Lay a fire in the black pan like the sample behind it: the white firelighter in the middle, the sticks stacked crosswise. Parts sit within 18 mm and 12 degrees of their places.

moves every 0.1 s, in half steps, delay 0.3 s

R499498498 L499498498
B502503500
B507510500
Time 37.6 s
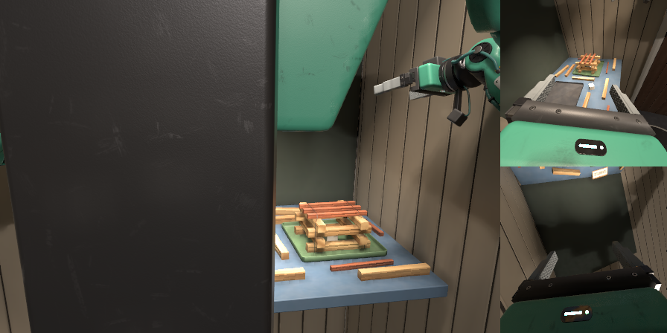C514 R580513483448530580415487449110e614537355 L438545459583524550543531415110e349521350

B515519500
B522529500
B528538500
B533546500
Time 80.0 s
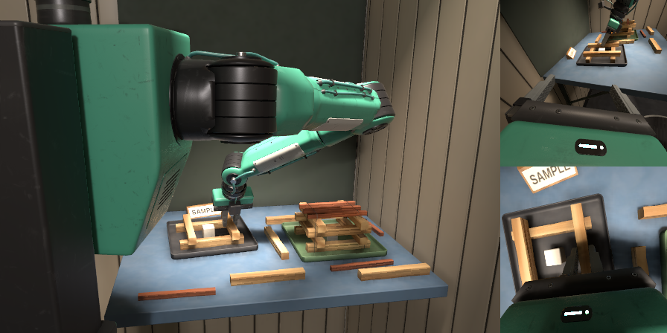C514 R484614533489589544597499524021e564521474 L383596508583524550543531415110e294572398

hold
hold
R499494496
R502476493500502500500
R507458488500506500500
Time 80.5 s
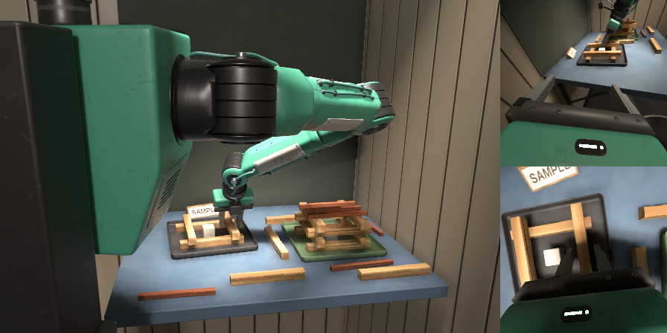C514 R484614533489589544597499525040e564521474 L383596508583524550543531415110e294572398

R519442478500514500500
R534440466501524502500
R560448454501534502500e544472455
R580462445498538501500e549480443
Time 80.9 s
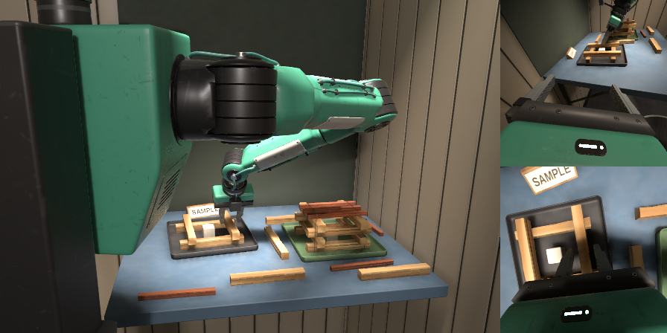C514 R485610532490589544597499523040e566519472 L383596508583524550543531415110e294572398

R590472442498540501500e550486434
R591478440498542501500e551494428
R593484439500542500500
R593488439498540501500
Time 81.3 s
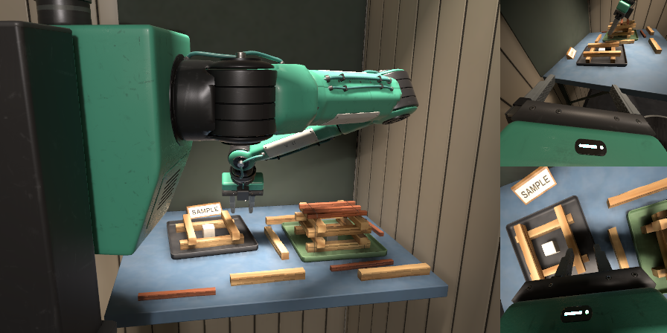C514 R496600523499589545600500502040e574514463 L383596508583524550543531415110e294572398

R594490441498540501500
R594492441498540499500
R593494439498540499500
R593496439500540500500e526494414
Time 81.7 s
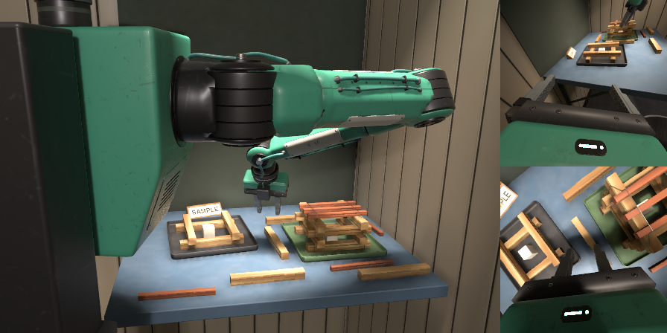C514 R515596511511590543596501473040e585513446 L383596508583524550543531415110e293573398

R593498439500542500500
R594500441498540501500
R594504441498540501500
R594508441499540498500
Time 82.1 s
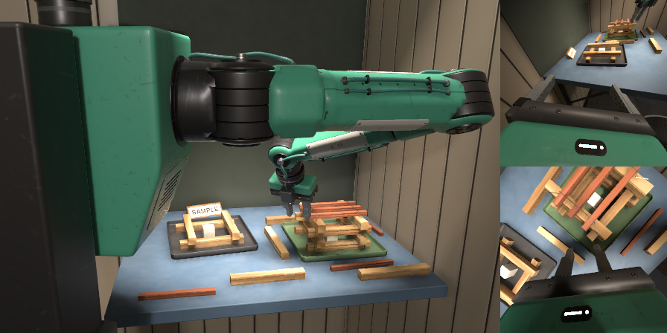C514 R534595499523590537584501446040e592513427 L383596508583524550543531415110e294573399

R594514443498540499500
R595518445498542501500
R592526450500542500500
R589536453500540500500
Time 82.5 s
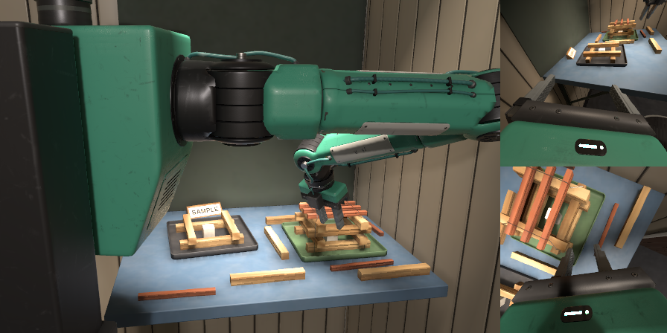C514 R554596487532590528565501424040e595513408 L383596508583524550543531415110e294573399

R579546464498538501500
R569552473498534501500
R550550484499528498500
R533544491499522498500
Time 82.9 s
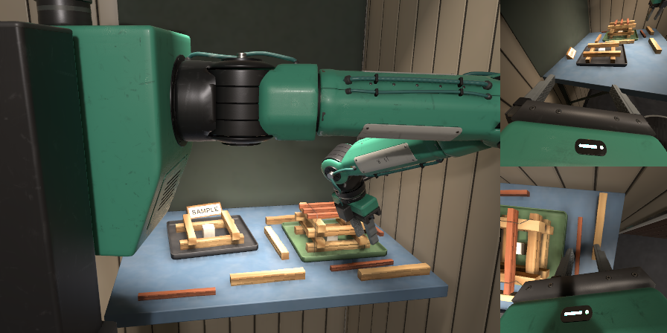C514 R573602477538591517540500409040e595513395 L383596508583524550543531415110e294573399

R515524496
R504506499500504500500
hold
hold
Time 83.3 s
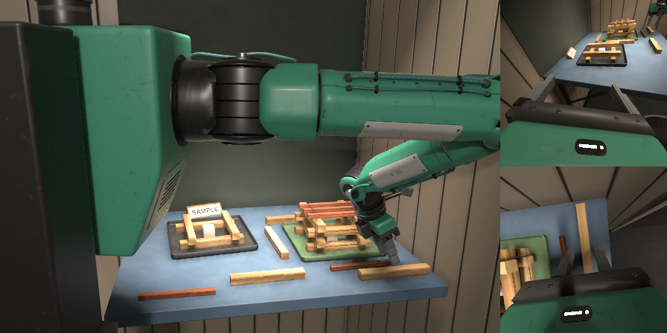C514 R584613473541591508520499402040e596513397 L383596508583524550543531415110e294573399

hold
hold
R498498499
R496498499
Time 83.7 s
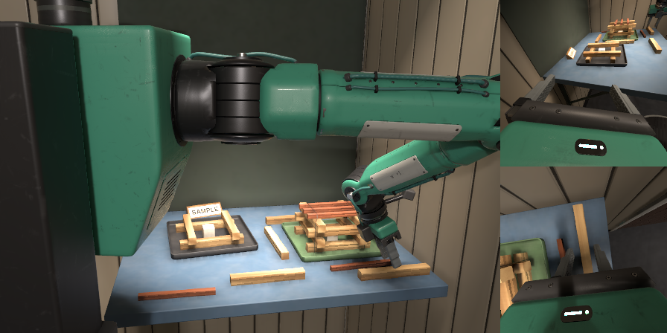C514 R585614473541591507518499402040e596514398 L383596508583524550543531415110e294573399

hold
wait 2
R506514498
R512528497502502499500
R512532499
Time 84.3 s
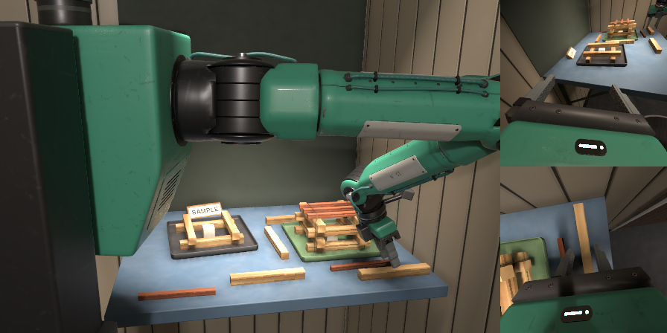C514 R585614473541591507518499402040e596514398 L383596508583524550543531415110e294573399

R510526499
R508516500
R505508496
hold
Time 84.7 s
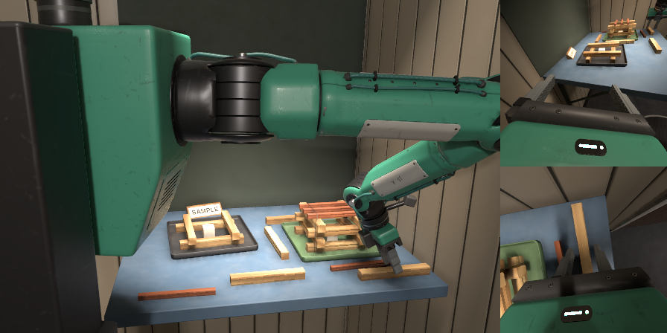C514 R587618473542591507517500402040e596514400 L383596508583524550543531415110e294573399

hold
R498498501500500500460
hold
hold
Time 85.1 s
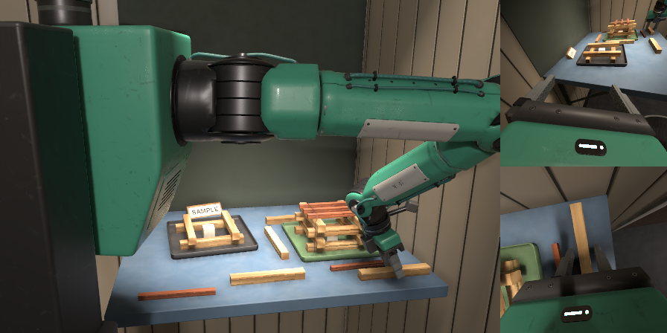C514 R588621473541591507517500402040e596515402 L383596508583524550543531415110e294573399

R499498498
R499494498
R499480498
R495466497
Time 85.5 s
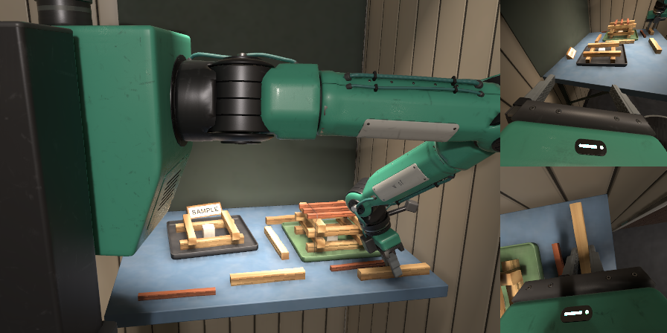C514 R588621473541591507517500402021e596515402 L383596508583524550543531415110e294573399

R478456496
R459456495
R449466495502500499500
R451478497502498499500
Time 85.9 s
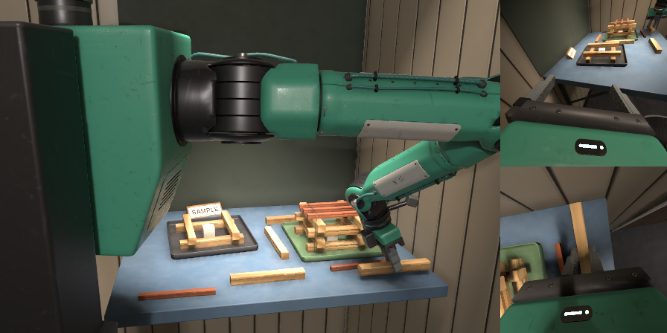C514 R587617473541591507517500402021e596514399 L383596508583524550543531415110e294573399

R468490498
R487496497
hold
hold
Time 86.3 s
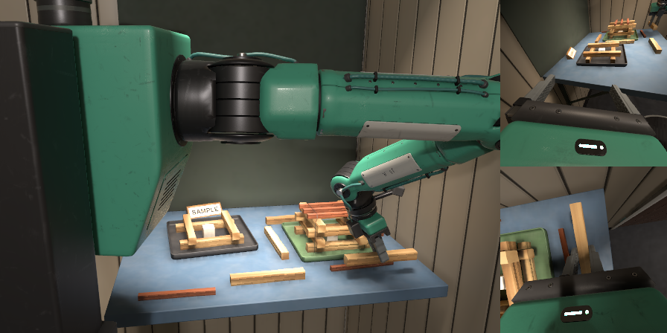C514 R578611473542591508518500402021e596514398 L383596508583524550543531415110e294573399

hold
hold
R477492498
R450488499
R422484503502498499500e501502548
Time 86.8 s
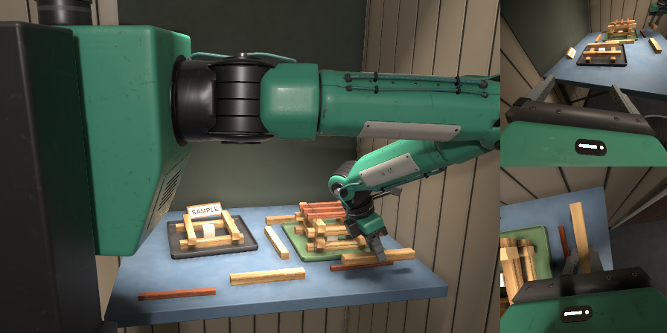C514 R577611473541591508518500402021e596514399 L383596508583524550543531415110e294573399

R407484507e500500566
R398482514502498501500e494500585
R394484515502498501500e489506594
R393484519e481512605
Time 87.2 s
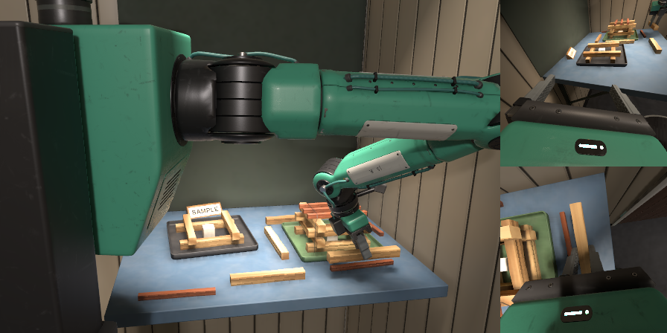C514 R566608473542590509519501402021e596514403 L383596508583524550543531415110e294572399

R394486523e475514613
R396486529502498501500e465514615
R396486531e456512618
R397488533502498501500
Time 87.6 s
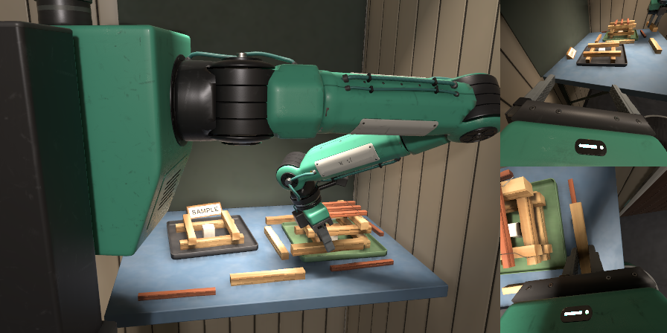C514 R544605477541590511520503402021e593515423 L383596508583524550543531415110e294572399

R398488536502498501500
R400490538502498501500
R402490542
R403490546504498501500
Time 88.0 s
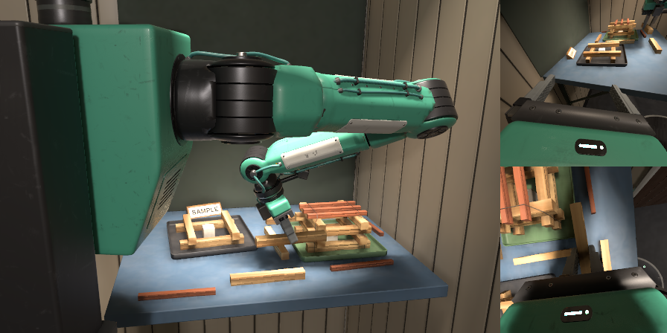C514 R523603484541590513521504402021e584518447 L383596508583524550543531415110e294572399

R406492549e418508587
R408494550
R410494556502498501500
R413496559
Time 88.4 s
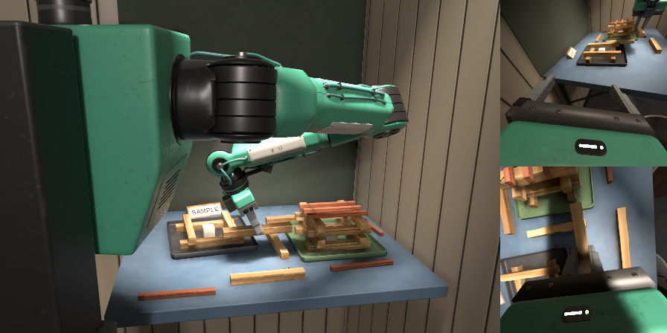C514 R502601493541590515522506403021e570522468 L383596508583524550543531415110e294572398

R418500562504498501500
R427508560504498501500
R442514553
R467526532502498501500
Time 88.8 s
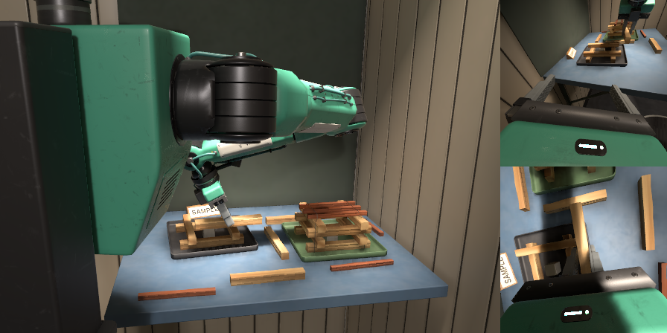C514 R484600505540590516523507403021e552524483 L383596508583524550543531415110e294572398

R489534511
R500530500
R502518499
R501508498
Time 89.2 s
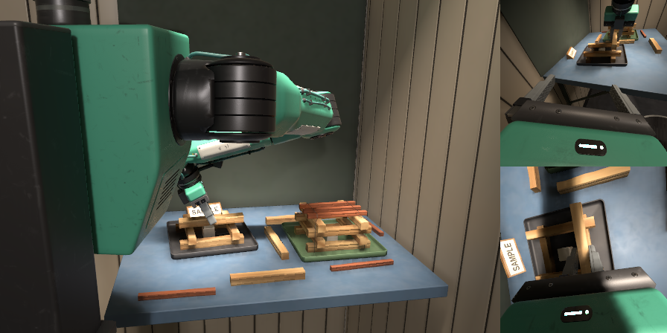C514 R473605514540590518524509403021e539527490 L383596508583524550543531415110e294572398

R501502498
hold
hold
hold
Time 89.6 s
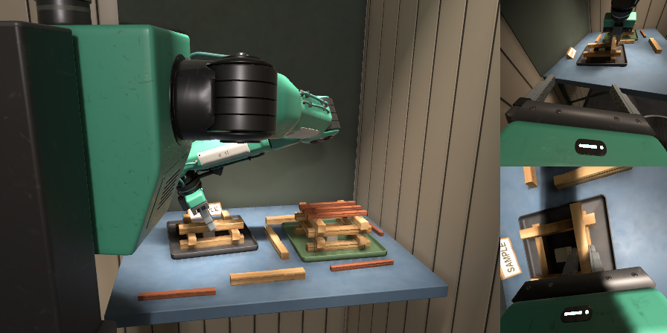C514 R473608515540590519524509403021e539530490 L383596508583524550543531415110e294572398

hold
R505500496
hold
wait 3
R501498498500500500519
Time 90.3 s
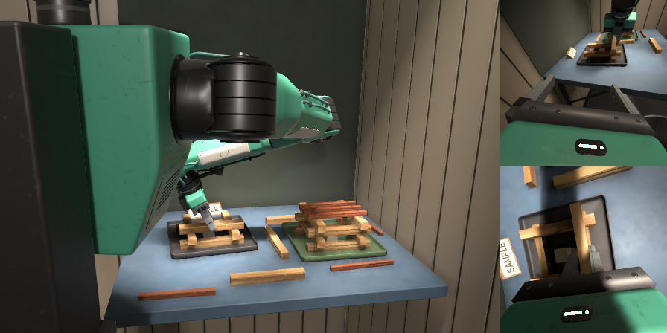C514 R473608514539590519524509403021e539530489 L383596508583524550543531415110e294572398

hold
hold
hold
R501494498
R499480496
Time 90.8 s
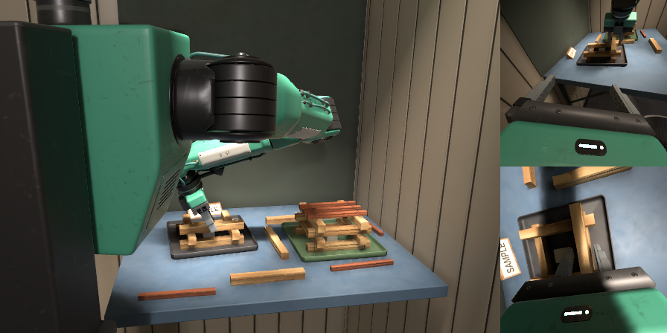C514 R473608514539590519524509403040e539530489 L383596508583524550543531415110e294572398

R498464492
R505458474
R520462453498500501500
R539476431498502501500
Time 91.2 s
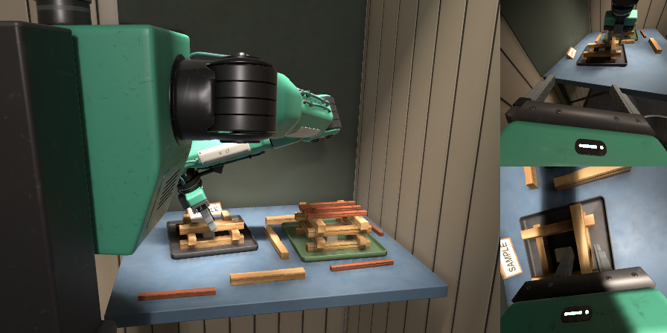C514 R473606514539590519524509403040e539529490 L383596508583524550543531415110e294572398

R552490419498504501500
R558500411496504501500
R558504411
R559506413496502499500
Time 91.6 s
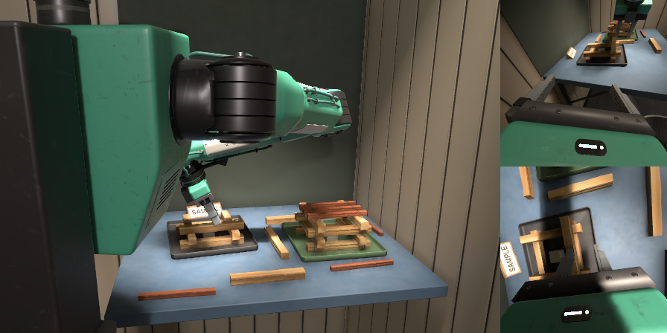C514 R478600503539590518524509403040e545525487 L383596508583524550543531415110e294572398

R560508415496502499500
R560514415496504501500
R561522419e556502447
R559530428496502501500e550504447
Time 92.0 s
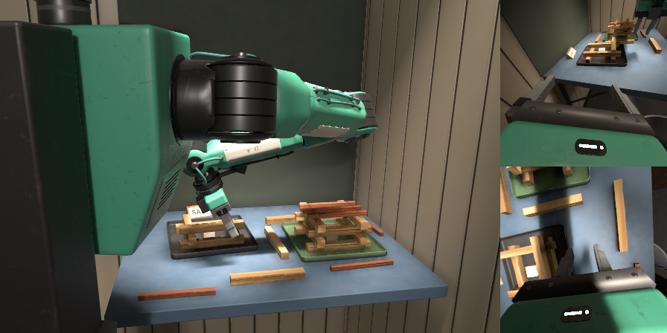C514 R490601486539591515522506403040e557527479 L383596508583524550543531415110e294572398

R555536443e547510445
R544540463498502501500
R532538481498502501500
R517524493
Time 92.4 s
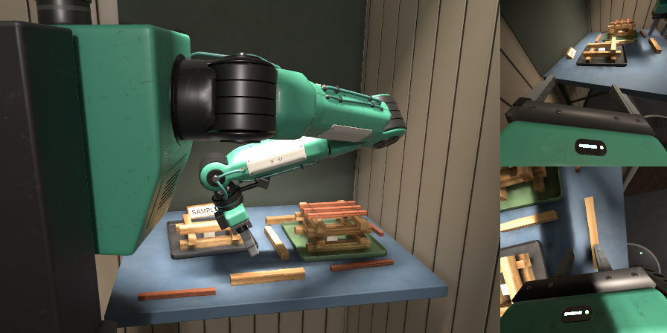C514 R502606470538591512520505402040e569528468 L383596508583524550543531415110e294572398

R507510496
hold
R499498498
hold
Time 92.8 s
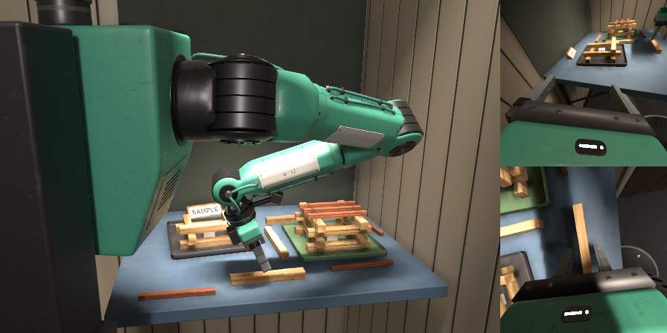C514 R508613467538592511519504402040e574530460 L383596508583524550543531415110e294572398

hold
R498498501
hold
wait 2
R504516501500502500500
